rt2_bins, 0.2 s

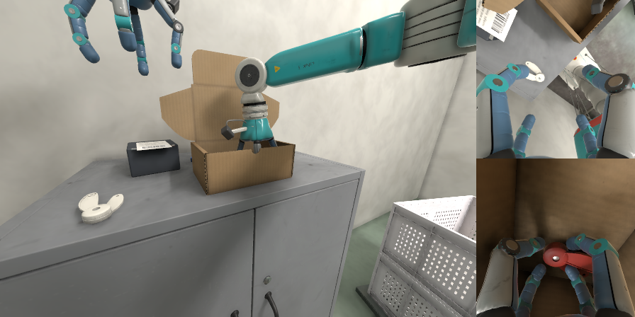R 533 -197 921, 3 -10 -99, 93 -37 7, 42, tips 0 -27 123, 27 0 123, 0 28 123, -28 0 123. L 456 33 1134, -3 -3 -100, 9 -100 3, 89, tips 0 51 123, 51 0 123, 0 -51 123, -51 0 123. Base. Head -17 15. Camera 167 -28 1053, 92 -29 -27, -30 -95 0

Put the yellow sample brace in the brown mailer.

0 128 128 137 128 128 128 171 128 128 128 128 128 128 128 128 128 128 128 128 128 128 128 128 128 128 74 128 128 128 128 128 128 128 128 128 128 128 128 128 128 128 128 128
